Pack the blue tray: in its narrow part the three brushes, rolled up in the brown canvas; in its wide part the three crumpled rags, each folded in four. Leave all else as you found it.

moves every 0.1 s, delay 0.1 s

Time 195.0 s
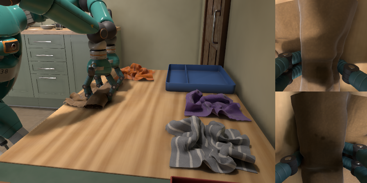C519 R464580452500600500401500516049t500467645i512534647m488533647e417487405 L469580483500600500599500484042t500529645i512470646m488469647e441492547

R498497500498500490500 L498498500498500489500m500509498
R498496500498500489500e498492500 L498496501498500489500e497485503
R498496501498500489500e495484501 L498497501498500490500
R497497500499500489500e496484504 L498497500499500490500
R498497500499500489500 L499496500499500489500
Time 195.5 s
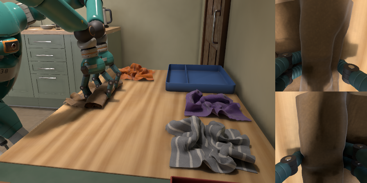C519 R464578452519598497403520516049t500468645i512534647m488533647e415481404 L468579484519598496597480484042t500528645i512471646m488469646e440485549

R498497500498500490500 L498497500498500489500
R498497500498500490500i500490498 L498498501498500490500i500508499
R497497501498500490500 L498498501498500490500
R497497500498500490500 L498497501499500489500
R497498500498500490500 L498497501499500489500
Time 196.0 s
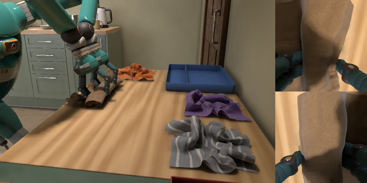C519 R463576452538592494409539515049t500468645i512534647m488533647e414475405 L468577484538592493591462485041t500528645i512471646m488469646e439481550

R497499500499500490500 L498498501498500490500
R498499500499500494500
L499500500
L500500500
hold
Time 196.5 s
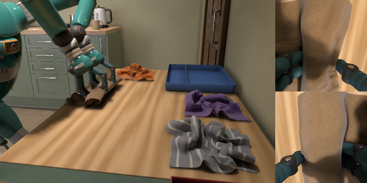C519 R462575452550586492415551514049t500468645i512534647m488533647e414475406 L467576484550586491585450486041t500528645i512471646m488469646e438481549

hold
L500500500500500499500
R500498500500500499500t500513497i500489498m500489498 L500498500500500498500t500487496i500510498m500510498
R500496500500500497500t500514497i500488498 L500496500500500498500
R500495500500500496500 L500495500499500497500
R500495500499500497500 L500495500499500496500
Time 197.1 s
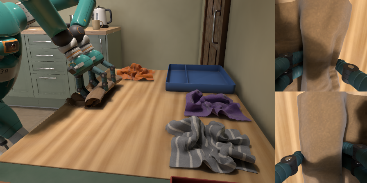C519 R462574452552585491416552514049t500468645i512534647m488533647e413475405 L467575484551585491584448486041t500528645i512471646m488469646e438481549

R500495500499500497500 L500495500
R500495500499500497500 L500495500500500497500
R500495500500500497500 L500495500499500496500
R500495500500500497500 L500495500499500496500e499497499
R500495500499500497500 L500495500500500497500e498494497
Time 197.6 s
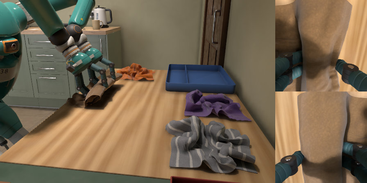C519 R462572452556582490419557514049t500468645i512534647m488533647e413474405 L467573484557582490581443486040t500528645i512471646m488469646e438480549

R500495500499500497500e499496503 L500495500500500497500
R500495500500500497500 L500496500499500497500
R500495500500500496500 L501495500499500497500
R500496500499500496500 L500495500500500497500
R500496500499500497500 L500495500500500497500
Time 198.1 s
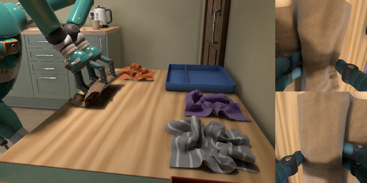C519 R463569452562578490423562513049t500468645i512534647m488533647e413473406 L467570484561578489577438487040t500528645i512471646m488469646e437478549

R500497500
L500499500500500499500
hold
L500500500
hold
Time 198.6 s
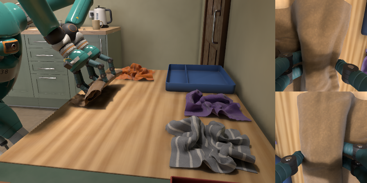C519 R463568452564576489425565513049t500468645i512534647m488533647e412473406 L467569484563577490575436487040t500528645i512471646m488469646e437478549

R502497500 L502497500
R504492499 L504492500
R506489499 L506489499
R506489499 L506489499
R506489499 L506489499
R506489498 L506488499
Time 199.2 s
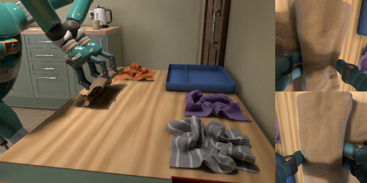C519 R465564452564576489425564513049t500468645i512534647m488533647e411470405 L470565483563577490576436487040t500528645i512471646m488469646e436475550

R506489499 L506489499
R506489499 L506489499
R506489499 L506489499
R507488499 L506489499
R506488499 L506489499
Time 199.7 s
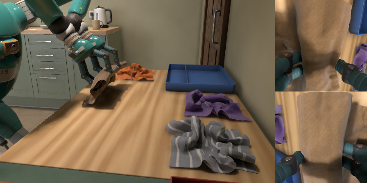C519 R468558451563577489425564513049t500468645i512534647m488533647e409467404 L473559483563577490576436487040t500528645i512471646m488469646e435472551

R506489499 L506489499
R506489499 L506489499
R507489499e496492501 L506489499
R506489499e496494499 L506489499
R506489499e498499497 L506489499
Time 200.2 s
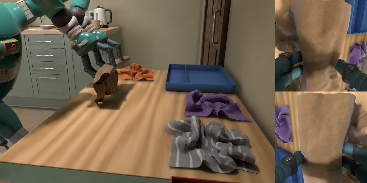C519 R472552451563577489425564513049t500468645i512534647m488533647e407464404 L476553482563577490575436487040t500528645i512471646m488469646e434469552

R506489499e498502493 L506489499
R506488499e498502493 L506488499
R504493499 L504493499
hold
L500500500
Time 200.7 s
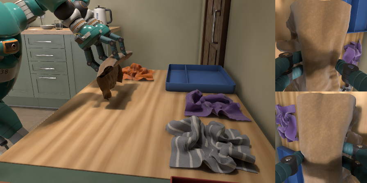C519 R474547450563577489424564513049t500468645i512534647m488533647e406464401 L479547482563577489575436487040t500528645i512471646m488469646e432467553

hold
hold
hold
hold
hold
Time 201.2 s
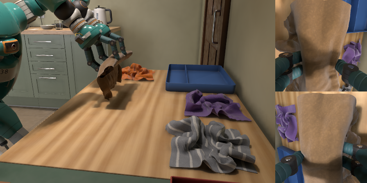C519 R475547450563577489424564513049t500468645i512534647m488533647e406464401 L479547482563577490575436487040t500528645i512471646m488469646e432467553

hold
R500499500
hold
hold
hold
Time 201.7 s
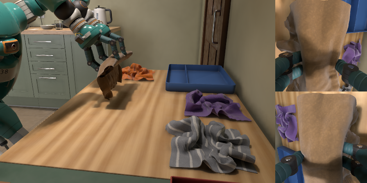C519 R475547450563577489424564513049t500468645i512534647m488533647e406464401 L479547482563577490575436487040t500528645i512471646m488469646e432467553

hold
hold
hold
L500499500
R502496500 L502496500
R505492499 L505492499
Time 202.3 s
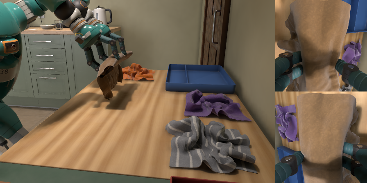C519 R475547450563577489424564513049t500468645i512534647m488533647e406464401 L479547482563577490575436487040t500528645i512471646m488469646e432467553

R506490499 L506490499
R506490499 L506490499
R506490499 L506490499
R506490499 L505490499e497494500
R506490499 L505490499e497494499
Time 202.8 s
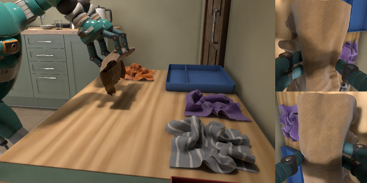C519 R477542450563577489424564513049t500468645i512534647m488533647e405462401 L482543481563577490576436487040t500528645i512471646m488469646e432466554

R506490499 L506490499
R505490499 L505491499
R505490499 L505490499
R506490499 L506490499
R506491499 L505491499
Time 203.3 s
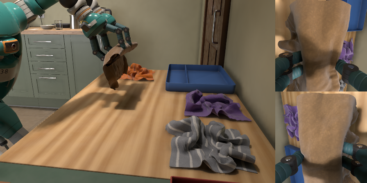C519 R480537449563577489424564513049t500468645i512534647m488533647e404461401 L485537481563577490576436487040t500528645i512471646m488470646e430464554

R504494500 L503494500
hold
L500500500m500510498
hold
hold
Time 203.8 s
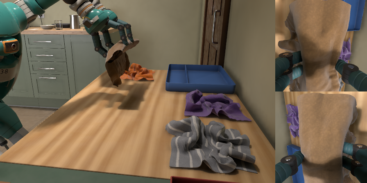C519 R482534449563577489424564512049t500468645i512534647m488533647e404460401 L487535481564577490575436487040t500528645i512471646m488470646e430463554

hold
B501501500
B502503500
B503504500
B504505500
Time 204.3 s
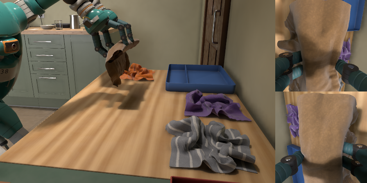C519 R482534449563577489424564512049t500468645i512534647m488533647e404460402 L487535481564576490575436487040t500528645i512471646m488470646e431463554

B504506500
B505507500
B506507500
B506508500
B506508499
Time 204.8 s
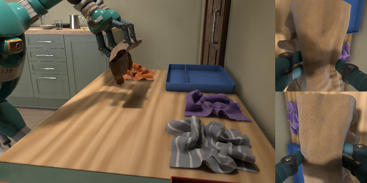C519 R485534452563577489424564512049t500468645i512534647m488533647e407460405 L490535484564576490575436487040t500528645i512471646m488470646e434463557

B506509499
B506508500
B506508500
B506508500
B505507500
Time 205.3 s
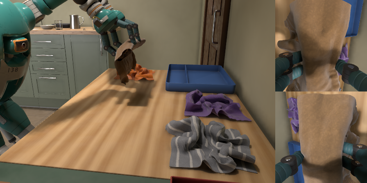C519 R489534456563577489424564513049t500468645i512534647m488533647e411460408 L494535488564577489575436487040t500528645i512471646m488470646e438463561

B504506500
B504505500
B503504500
R500500500 B502503500
hold
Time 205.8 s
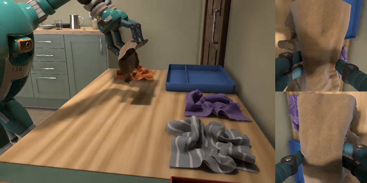C519 R492534459563577489424564513049t500468645i512534647m488533647e413460411 L497535490564577489575436487040t500528645i512471646m488470646e440463564

B501501500
B501501500
B502502500
B502503500
B503505500
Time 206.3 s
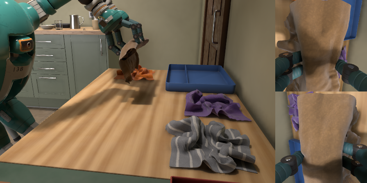C519 R493534459563577489424564513049t500468645i512534647m488533647e414460412 L498535491564577489575436487040t500528645i512471646m488470646e441463564

B504506500
B505507499
B506507499
B506507500
B506508500
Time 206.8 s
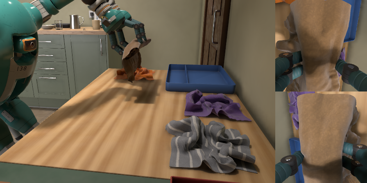C519 R495534462563577489424564513049t500468645i512534647m488533647e417460414 L500535493564577489575436487040t500528645i512471646m488470646e444463567

B506509500
B506509500
B506508500
B506507500
B505507500
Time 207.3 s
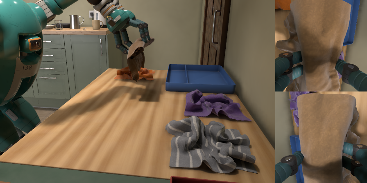C519 R499534466563577489424564513049t500468645i512534647m488533647e421460418 L504535498563577489575436487040t500528645i512471646m488470646e448463571

B504506500
B504505500
B503504500
B502503499
B501502499
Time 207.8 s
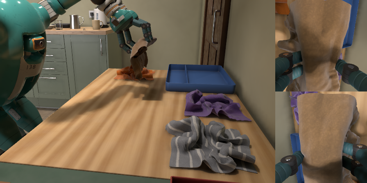C519 R502534469563577489424564513049t500468645i512534647m488533647e424460421 L507535500563577489575436487040t500528645i512471646m488470646e451463573

hold
B501501501
B502502501
B503503500
B503505499
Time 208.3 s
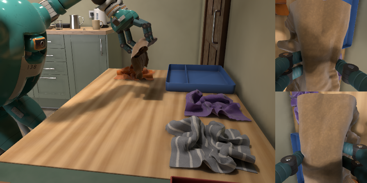C519 R503534469563577489424564513049t500468645i512534647m488533647e424460422 L508535501564576489575436487040t500528645i512471646m488470646e451463574

B504506500
B505507500
B506507500
B506507500
B506508500
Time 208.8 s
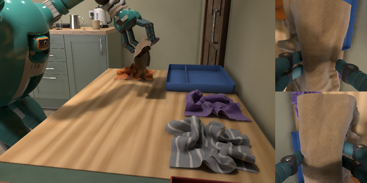C519 R506534472563577489424564513049t500468645i512534647m488533647e427460424 L511535503564577489575436487040t500528645i512471646m488470646e454463577

B506509499
B506509499
B506508500
B505507500
B505507500
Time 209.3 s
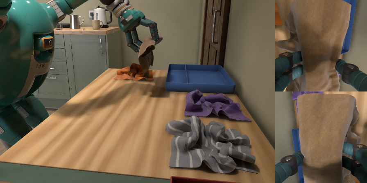C519 R510534476563577489424564513049t500468645i512534647m488533647e431460428 L515535507563577489575436487040t500528645i512471646m488470646e458463581

B505506500
B504505500
B503504500
B502503500
B501502500
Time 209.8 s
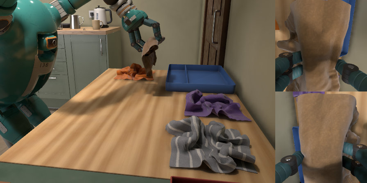C519 R512534478563577489424564513049t500468645i512534647m488533647e434460431 L517535510563577489575436487040t500528645i512471646m488470646e461463583

hold
B501501500
B502502500
B503503500
B503505500
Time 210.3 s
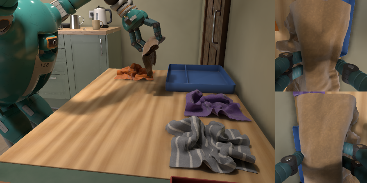C519 R513534479563577489425564513049t500468645i512534647m488533647e434460431 L518535510564576489575436487040t500528645i512471646m488470646e462463584

B504506500
B505506500
B505507500
B505508499
B506508499
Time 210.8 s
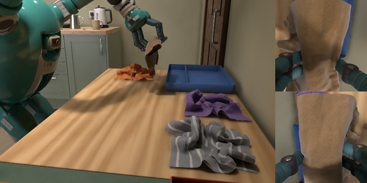C519 R516534481563577489424564513049t500468645i512534647m488533647e437460434 L521535513563577489575436487040t500528645i512471646m488470646e465463587

B507508500
B506508500
B506508500
B506508500
B505507500
